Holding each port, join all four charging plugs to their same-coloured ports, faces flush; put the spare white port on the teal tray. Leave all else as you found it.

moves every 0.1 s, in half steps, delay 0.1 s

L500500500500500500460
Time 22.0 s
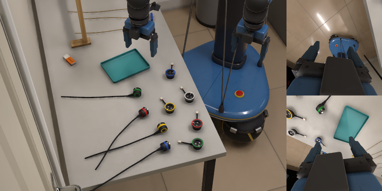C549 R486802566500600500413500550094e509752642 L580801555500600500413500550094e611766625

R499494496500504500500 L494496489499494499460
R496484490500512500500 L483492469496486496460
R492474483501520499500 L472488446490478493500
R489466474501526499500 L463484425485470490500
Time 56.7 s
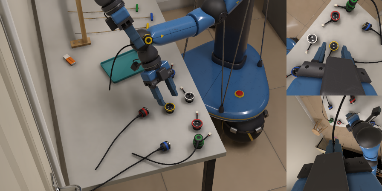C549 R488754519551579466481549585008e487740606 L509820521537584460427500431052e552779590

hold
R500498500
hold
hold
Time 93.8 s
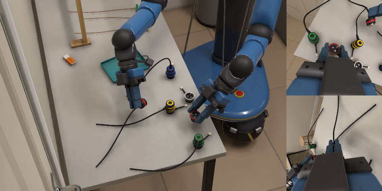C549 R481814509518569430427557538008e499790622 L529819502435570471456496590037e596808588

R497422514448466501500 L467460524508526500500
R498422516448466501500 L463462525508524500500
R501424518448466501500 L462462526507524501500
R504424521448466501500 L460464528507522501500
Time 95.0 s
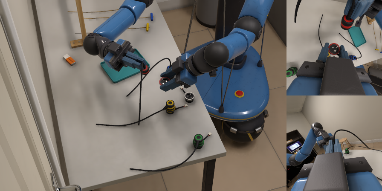C549 R490775520576480438443527422008e486788627 L504795520432571520509481598037e580787572

R552498494 L484478513506512500500
R537498495 L491486508
R520498497 L494492506500504500500
hold
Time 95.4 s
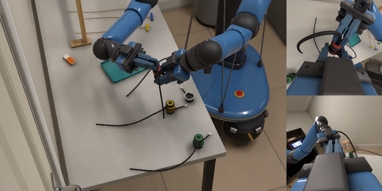C549 R500774518578477441446523419008e490788624 L500791522434570527516478596037e577781569

hold
hold
hold
hold
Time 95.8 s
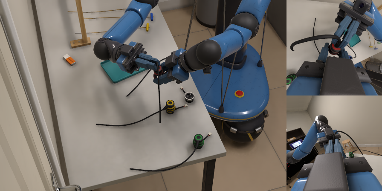C549 R500774518578477441446523419008e490789625 L500791522434570528517478596037e576781569

hold
hold
hold
hold
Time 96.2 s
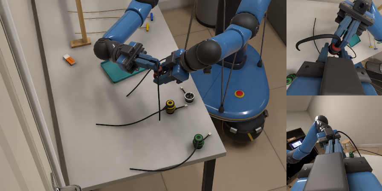C549 R500774518578477441446523419008e490789625 L500791522434570528517478596037e576781569

hold
hold
hold
hold
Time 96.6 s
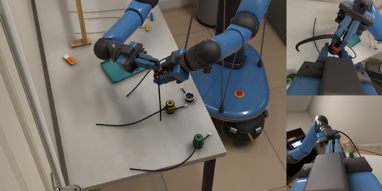C549 R500774518578477441446523419008e490789625 L500791522434570528517478596037e576781569

hold
hold
hold
hold
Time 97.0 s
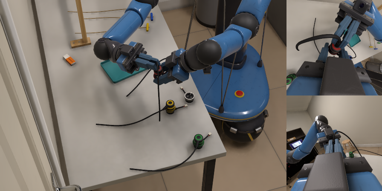C549 R500774518578477441446523419008e490789625 L500791522434570528517478596037e576781569

hold
hold
hold
hold
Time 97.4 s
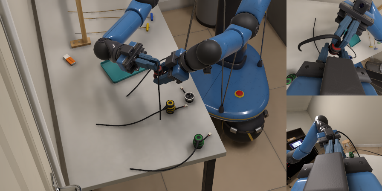C549 R500774518578477441446523419008e490789625 L500791522434570528517478596037e576781569

hold
hold
hold
hold
hold
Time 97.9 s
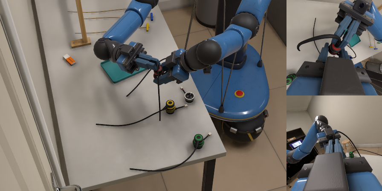C549 R500774518578477441446523419008e490789625 L500791522434570528517478596037e576781569

hold
hold
R500504500500502503500
R501508499500504503500
R501510501
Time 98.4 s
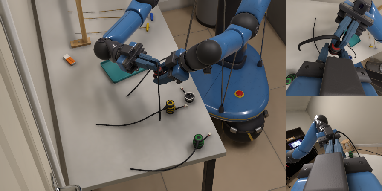C549 R500775518577478441445523420008e490789625 L500791522434570528517478596037e576781569

R503512503
R501512504
R501512504
R503518506
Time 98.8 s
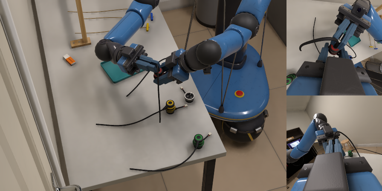C549 R500777519577478440444522420008e491790626 L500792522435570528517478596037e576781569

R503522506
R504526504
R504526504
R504524504
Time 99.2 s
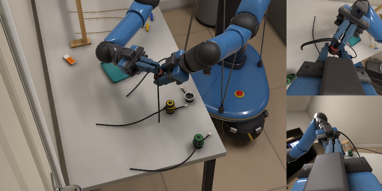C549 R501779519577476440444522420007e491791626 L500793523435571528517477596037e576781570

R504518504
R503510503
R501498499
R501494499
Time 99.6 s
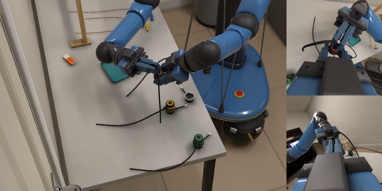C549 R501779519577477440444522420007e491791626 L500792523435571528517477596037e576781570

R501494499
R501502501
R501508501
R501506501
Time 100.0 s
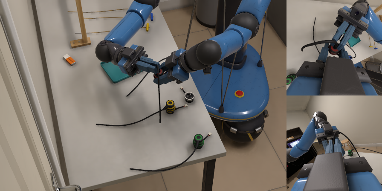C549 R501779519577478440444522420008e491791626 L500791522435570528517478596037e576781569

R500500500
hold
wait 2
R501502501501500501510
R501502501501500501508
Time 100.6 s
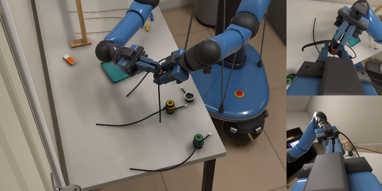C549 R501778519577478440444522420008e491790626 L500791522435570528517478596037e576781569

hold
hold
hold
hold
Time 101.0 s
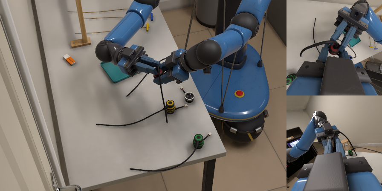C549 R501779519577478440444522420016e491791626 L500791522434570528517478596037e576781569

R493502507
R479504518
R467508526 L506500494499500496500
R461510529 L514500483496500487500
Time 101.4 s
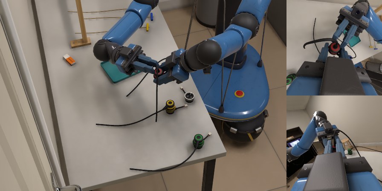C549 R498780521577479440444522420016e490791627 L500791522435570528517478596037e576781569

R469510525511506506500 L522502471492502480500
R480508520527516516500 L529506458489502474500
R498512516538524524500 L536508451486502472500
R514518514545528532500 L540508450486500474500
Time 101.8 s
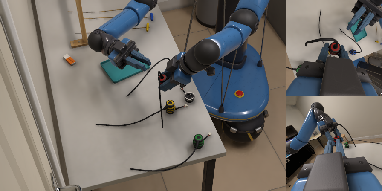C549 R492782527573494432436528429016e489797633 L505792514447582524515481597037e575774566

R531526512546528533500 L539516448485492479500
R547536508546528530500 L537528447479484481500
R557546506545528529500 L536538451478478486500
R564554508543528530500 L534544458479474493500
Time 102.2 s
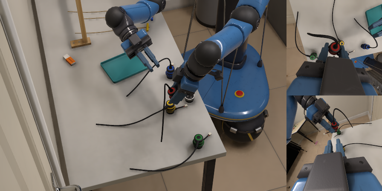C549 R500789529553535423416531456016e497805638 L514797503460591508505493600037e575768563

R568562509543528530500 L534548469482476501500
R569566508542526529500 L536552485489478511500
R568572509542526529500 L535556496494480523500
R565572512542526529500 L535556502498484530500
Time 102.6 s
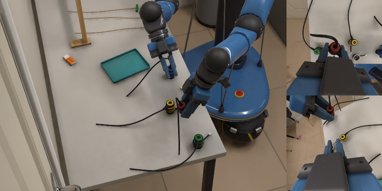C549 R515804531526568432404521484016e511807637 L521809497457590491487504599037e580782568

R558564513539524526500 L534556509500488534500
R545552512534522523500 L535556513495490535500
R530538510525516517500 L530550513494494531500
R517522509515508510500 L518542510496496521500
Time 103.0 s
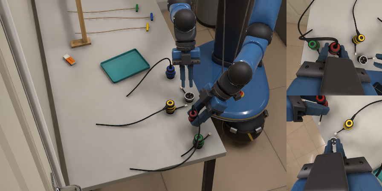C549 R527817533501588452400504505016e523804632 L529822499437576484477501597037e593799578

R508510506508504506500 L510534507497498511500
L503524503499500507500
L501514501
L503508500
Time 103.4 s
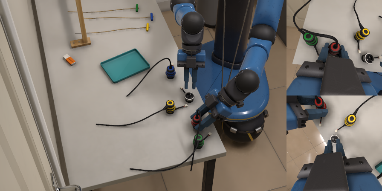C549 R528819534496590457400500508016e526803631 L531828500430569482476501597037e598806584

L500504500
L500500500
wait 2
R500500500500500500536 L500500500500500500515
hold
